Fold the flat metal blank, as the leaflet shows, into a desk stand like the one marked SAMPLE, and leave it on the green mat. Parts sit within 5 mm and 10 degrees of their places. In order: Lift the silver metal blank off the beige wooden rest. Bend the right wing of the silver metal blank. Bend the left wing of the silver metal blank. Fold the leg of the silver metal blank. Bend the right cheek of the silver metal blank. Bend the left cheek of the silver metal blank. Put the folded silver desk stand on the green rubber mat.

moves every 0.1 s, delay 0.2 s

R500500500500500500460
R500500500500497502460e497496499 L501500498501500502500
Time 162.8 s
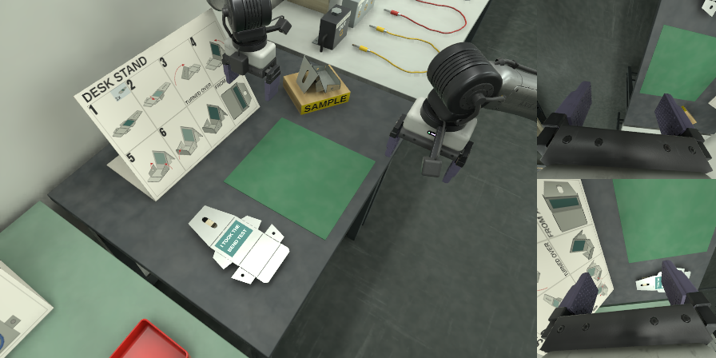C555 R489641408500600500583500445094e470617485 L565633348500600500417500556094e640613368

R501501499499494506460e491489498 L502501494502499505500e509497499
R501501497498490509460e488483496 L504502490503498508500e516494497
R502500496498487511460e488480494 L505503488504497509500e520491496
R504499495498486512460e491484491 L505503488504497510500e522490496
R505498494498486513460 L505503487504497511500e521492498
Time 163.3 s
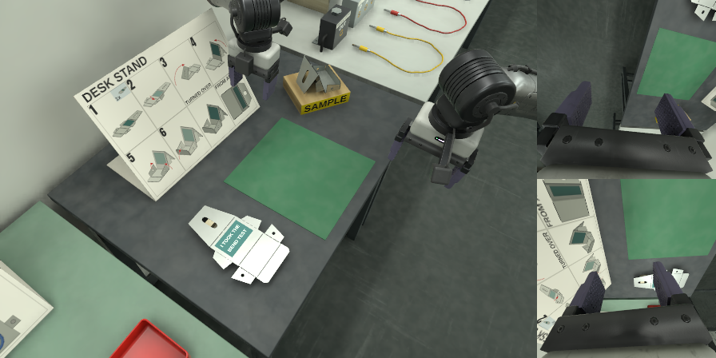C555 R490642408491600498588507453067e467614484 L566634345492600503416492554094e644612368

R507497493498486513465 L505503487504498511500
R508495493499485513500 L505503487505498511500
R508494492499485513500 L505503488505498511500
R509492491498485513500 L505502487504497511500
R510491490498486513500 L505503487504497511500e509508507
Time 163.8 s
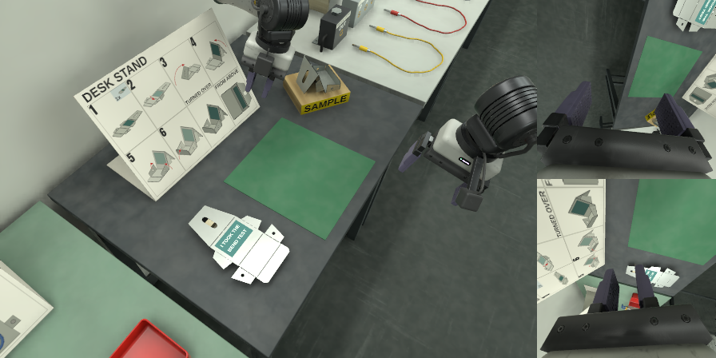C555 R493640405470595490593527477022e465608479 L569635339473596510417472549094e653610368

R511490490498486513500 L505503487504497511500e507509508
R512489489498486513500 L504503488505497511500e506508508
R514487488498485513500 L505502487504497511500
R515487488498485513500 L505502487504498511500
R515486487498486513500 L506502487504498511500
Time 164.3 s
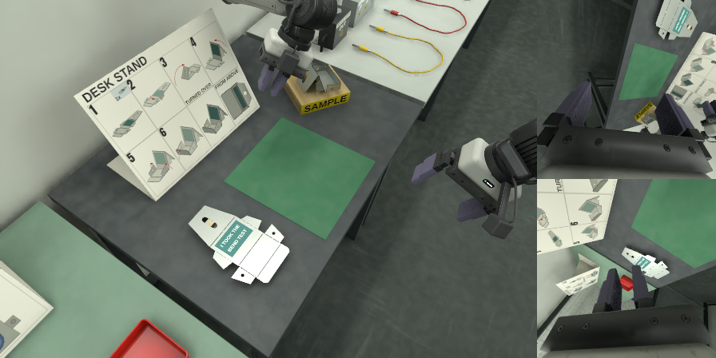C555 R498635399453585477588548499019e466604472 L571637332455588516423452541094e657613371

R516485487498486512500 L505502487505497511500
R517483486499486512500 L505502487505497511500
R518482485499486513500 L505502487504497511500
R519481485498485513500 L505502487504497511500
R520480484498485513500 L505502486504497511500
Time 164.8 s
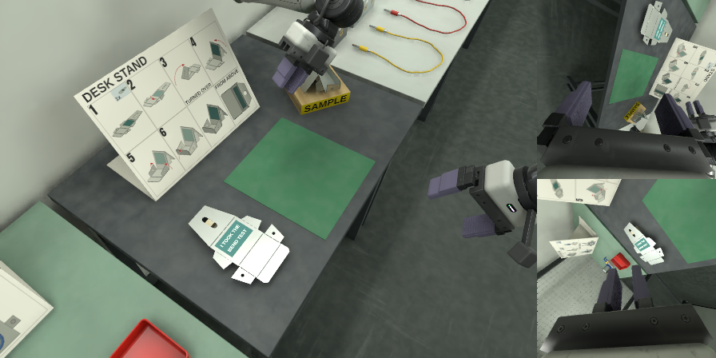C555 R507626392442571460570569520019e469598460 L574638325436574520433433533094e659616374

R521479484498485513500e508480477 L505502487505498511500
R522478483498486513500 L505502487505498511500
R522477483498486513500 L505501487504497510500
R523475483498486513500 L506501487504497510500
R524475482498485512500 L506501487504497511500
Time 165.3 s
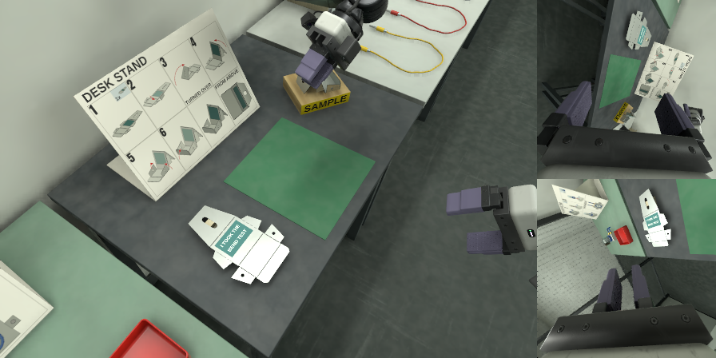C555 R517617384440557444548582531019e473590451 L577639319423560523445420525094e658618375

R526474481498485512500 L505502486505497511500
R526473481498486513500 L505502486505497511500
R527472481498486513500e515473480 L506501486504497511500
R528471480498485513500e516471481 L506501486504497511500
R529471480499485513500e515471483 L506501487504498510500
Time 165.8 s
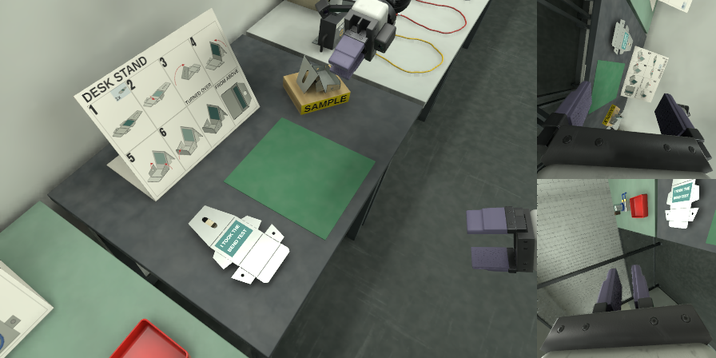C555 R530604375445541427519591537019e479579440 L579639312412542523460410516094e655620376

R529470480499485513500e517471484 L506501487504498510500
R530468480498486512500e516471486 L506501486504497511500
R530468479498486512500e518470487 L506502486505497511500
R530470481498486512500 L505501487504497510500
R526473483499488511500 L505501488504498508500
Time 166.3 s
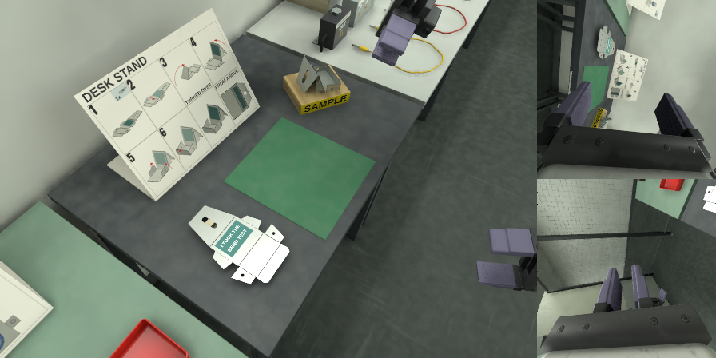C555 R545588364458528414489593535019e487564432 L583640305405523521478403507094e649619374

R518480489499492507500 L504500492502499505500
R508491494499496503500 L501500497501499503500
hold
hold
hold
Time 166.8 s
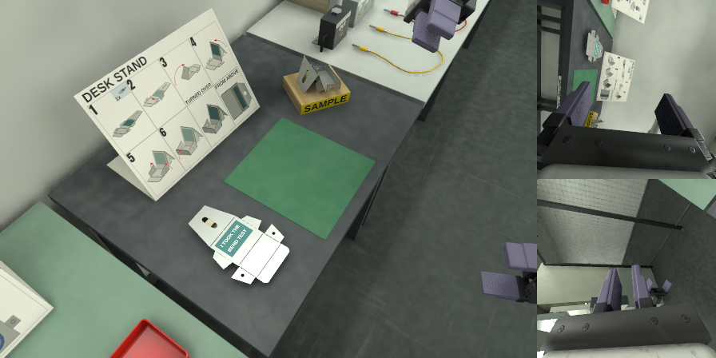C555 R554578358468521408471591531019e493554428 L584640301403511519489401502094e643616370

R500500500 L501500499 B500500495
B500500483
B500500466
B500500450
B500500438
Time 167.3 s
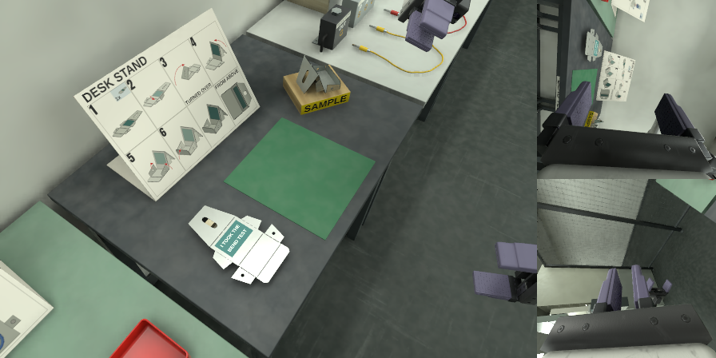C555 R551578359466521409473591532019e492554430 L580640301403512522489401503094e641615369

B500500431
B500500428
B500500430
L500500500 B500500436
B500500448
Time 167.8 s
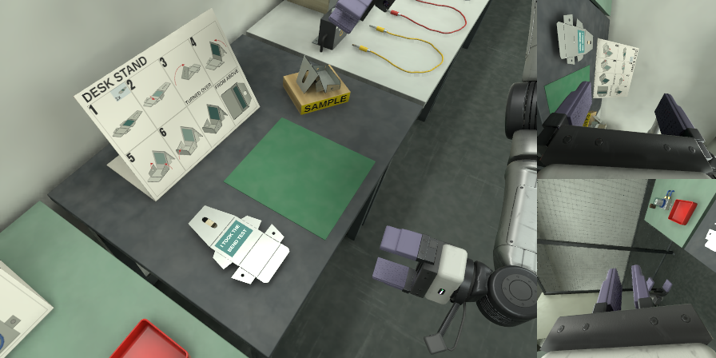C555 R520578374444521420481591537019e481554458 L533640311412512546490401505094e609615361

B500500463
B500500480
hold
hold
hold
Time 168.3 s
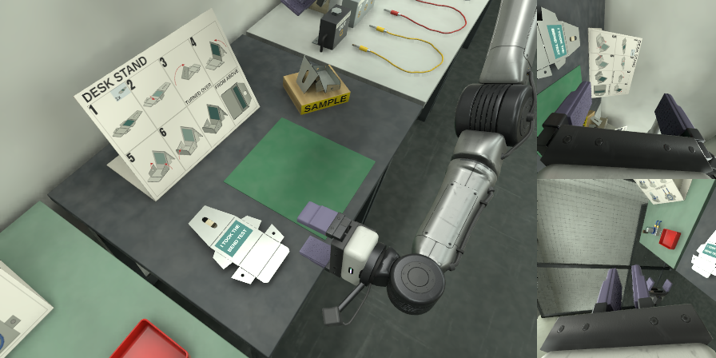C555 R507578384435521427486591539019e478554471 L513640319418512556490401507094e594615360

hold
hold
R500502500 L500502500
R500507500e500507500 L500507500e500507500
R500514500e500515500 L500514500e500515500
R500521500e500521500 L500521500e500521500
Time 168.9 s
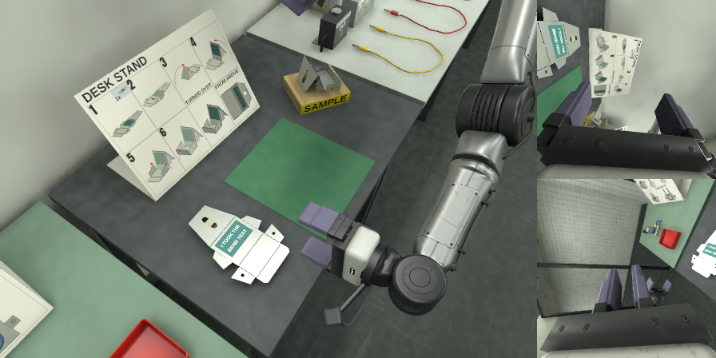C555 R508579383435521427486591539019e478555471 L513641318418512555490401507094e594616360

R500526500e500524500 L500526500e498521500
R500528500e500526500 L500528500e497521500
R500525500e500524500 L500525500e498521500
R500521500e500521500 L500521500e500522500
R500520500e500521500 L499520500e501522500
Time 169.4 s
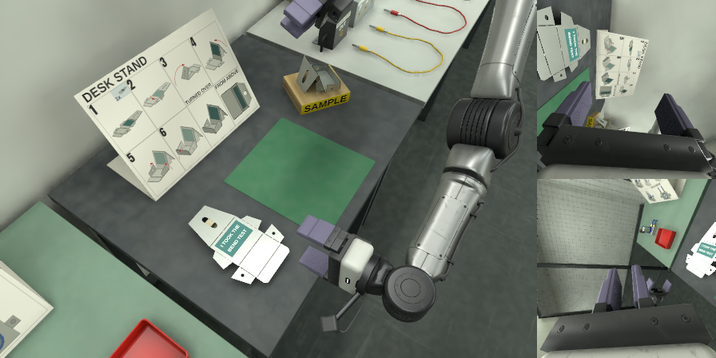C555 R508590383435521427486591539019e479565471 L513652319418512556490401507094e594625360

R500521500e500522500 L500521500e501522500
R500521500e500521500 L500521500e500522500
R500521500e500521500 L500521500e500522500
R500522500e500522500 L500522500e500522500
R500522500e500522500 L500522500e500522500
